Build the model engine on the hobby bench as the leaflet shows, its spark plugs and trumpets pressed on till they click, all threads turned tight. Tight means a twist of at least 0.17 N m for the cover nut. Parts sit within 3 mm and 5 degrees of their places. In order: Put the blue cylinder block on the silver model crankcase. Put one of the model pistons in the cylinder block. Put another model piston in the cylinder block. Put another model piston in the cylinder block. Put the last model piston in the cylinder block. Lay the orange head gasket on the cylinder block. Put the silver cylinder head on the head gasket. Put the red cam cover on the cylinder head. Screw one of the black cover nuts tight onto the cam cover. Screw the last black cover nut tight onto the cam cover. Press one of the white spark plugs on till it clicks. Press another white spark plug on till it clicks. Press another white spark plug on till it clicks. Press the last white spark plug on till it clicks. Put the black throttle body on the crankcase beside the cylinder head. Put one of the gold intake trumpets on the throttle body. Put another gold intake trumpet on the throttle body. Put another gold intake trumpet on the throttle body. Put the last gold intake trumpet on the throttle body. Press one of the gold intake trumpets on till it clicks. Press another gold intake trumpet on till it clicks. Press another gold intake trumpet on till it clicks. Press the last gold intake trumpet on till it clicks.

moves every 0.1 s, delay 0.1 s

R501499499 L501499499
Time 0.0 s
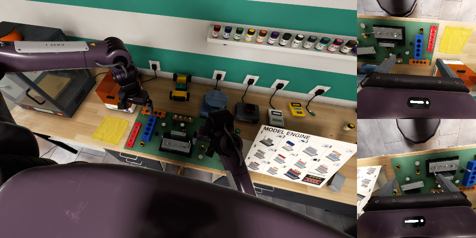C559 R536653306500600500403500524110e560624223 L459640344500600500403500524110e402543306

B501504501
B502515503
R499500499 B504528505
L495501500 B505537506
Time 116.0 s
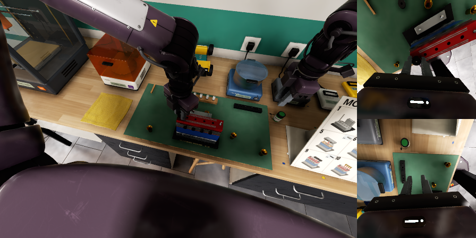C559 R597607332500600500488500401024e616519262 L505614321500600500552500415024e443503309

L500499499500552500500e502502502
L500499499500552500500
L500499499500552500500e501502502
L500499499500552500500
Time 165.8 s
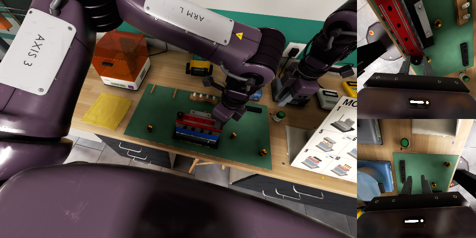C559 R597607332500600500488500401024e615519262 L541614312500600500555500584031e471520316

L499499499500449500500e502500499
L499500499500453499500e501500500
L499499499501461499500
L498499500500474500500
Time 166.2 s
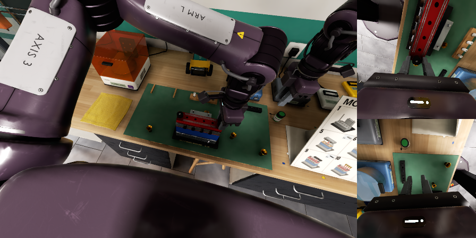C559 R597607332500600500488500401024e615519262 L541614312500600501486499599031e471520316

L498500500500489500500
hold
L499499499500500500500
L499499499500500500484
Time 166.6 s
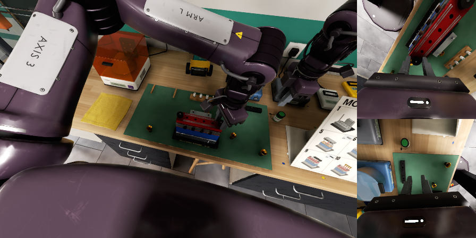C559 R597607332500600500488500401024e615519262 L541614312500600501470499595031e471521316

hold
hold
hold
L499499499
hold
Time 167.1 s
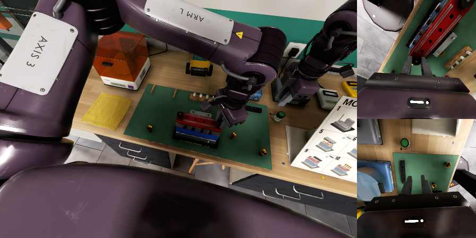C559 R597607332500600500488500401024e615519262 L541614312500600500470499595023e471521316

L499499499500507500500
L499499499500520500500
L499499499500533500500
L499499499500544500500e503488493
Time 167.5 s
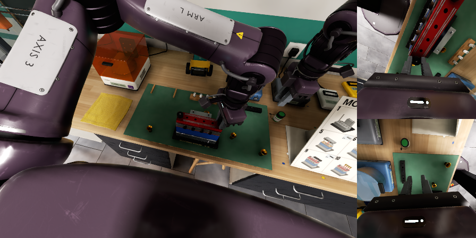C559 R597607332500600500488500401024e615519262 L541614312500600500498500600023e471520316

L499499499500550500500
L499499499500551500500
L499499499500551500500e505486491
L499499499500551500500
